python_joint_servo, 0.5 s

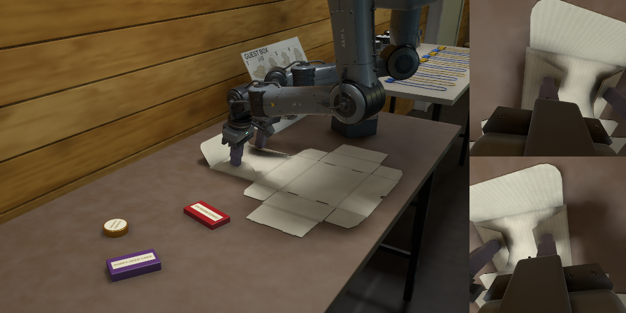R joints -6 1 -37 92 13 -73 24, 357 -5 36, 18 12 -98, 0 -99 -12, 0. L joints -17 -2 -12 99 1 -72 10, 356 133 23, 18 -12 -98, 0 -99 12, 0. Torso joints 574. Base. Camera -396 1234 611, 52 -76 -39, -82 -57 1
right.servo_j([-0.112, 0.018, -0.651, 1.600, 0.230, -1.280, 0.426])
right.gripper.move(0.000)
left.servo_j([-0.292, -0.037, -0.203, 1.723, 0.015, -1.248, 0.173])
left.gripper.move(0.000)
torso.move(0.574)
base.move(0.000, 0.000, 0.000)

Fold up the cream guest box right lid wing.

right.servo_j([-0.108, 0.000, -0.640, 1.542, 0.217, -1.233, 0.427])
left.servo_j([-0.292, -0.037, -0.204, 1.713, 0.016, -1.237, 0.173])
